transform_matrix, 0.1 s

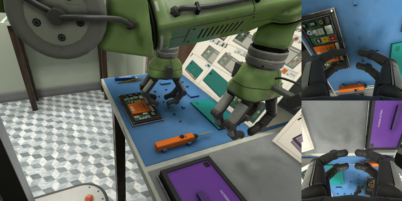R 456 -264 85, 0 0 -100, -100 -1 0, 14, tips 19 -15 131, 18 15 131, -18 14 130, -18 -15 130. L 391 -33 27, 0 0 -100, 97 -22 0, 23, tips 18 20 131, 18 -19 130, -18 -19 131, -18 18 130. Base. Camera 147 -485 350, 36 77 -53, 92 -38 6
right matrix: 0.012 -1.000 0.002 0.456 -1.000 -0.012 -0.002 -0.264 0.002 -0.002 -1.000 0.085; gripper: 0.014; thumb: 0.019 -0.015 0.131; index: 0.018 0.015 0.131; middle: -0.018 0.014 0.130; ring: -0.018 -0.015 0.130
left matrix: 0.223 0.975 -0.004 0.391 0.975 -0.223 -0.001 -0.033 -0.002 -0.004 -1.000 0.027; gripper: 0.023; thumb: 0.018 0.020 0.131; index: 0.018 -0.019 0.130; middle: -0.018 -0.019 0.131; ring: -0.018 0.018 0.130
base: 0.000 0.000 0.000

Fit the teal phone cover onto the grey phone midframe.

right matrix: 0.012 -1.000 0.000 0.457 -1.000 -0.012 -0.001 -0.264 0.001 0.000 -1.000 0.084
left matrix: 0.483 0.875 0.003 0.425 0.875 -0.483 -0.001 -0.048 0.000 0.003 -1.000 0.029; gripper: 0.053; thumb: 0.018 0.036 0.136; index: 0.018 -0.037 0.136; middle: -0.018 -0.037 0.137; ring: -0.018 0.036 0.136
